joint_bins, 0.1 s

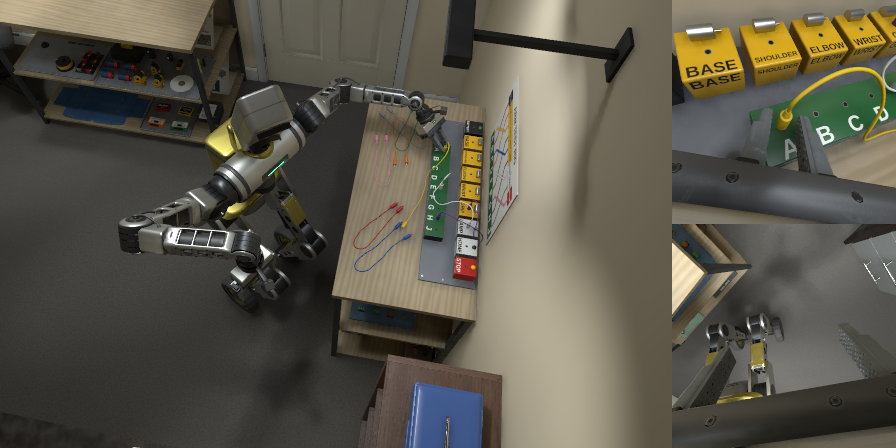R joints -7 126 31 108 -50 97 -148, 339 -318 335, 0 0 -100, 0 -100 0, 110. L joints 146 122 -135 85 -90 51 -36, 389 625 64, 76 -1 -65, -1 -100 0, 26. Torso joints 326. Base. Camera 836 -627 1634, -30 39 -87, 77 64 3

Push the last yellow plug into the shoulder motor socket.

128 129 128 127 129 129 128 255 120 133 146 136 127 140 130 59 126 128 128 128
